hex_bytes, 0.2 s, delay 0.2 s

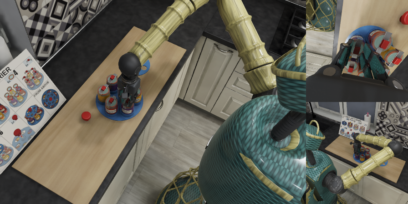R -1 1001 665, 0 100 0, -88 0 47, 31. Base. Camera 2036, 9 83 55, 99 -11 0

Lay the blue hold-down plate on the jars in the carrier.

7C27ED737800800800BAA800800800
